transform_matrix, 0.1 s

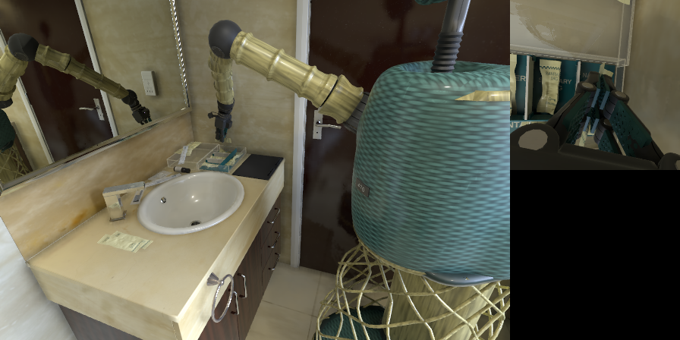R 515 -904 122, 18 -34 -92, -63 -76 15, 1. Base. Camera 573 553 634, -15 -88 -45, -98 19 -4
matrix: 0.751 -0.635 0.183 0.515 -0.557 -0.757 -0.341 -0.904 0.355 0.154 -0.922 0.122; gripper: 0.001
base: 0.000 0.000 0.000

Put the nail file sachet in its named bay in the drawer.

matrix: 0.760 -0.628 0.166 0.509 -0.556 -0.761 -0.334 -0.923 0.336 0.162 -0.928 0.085; gripper: 0.000
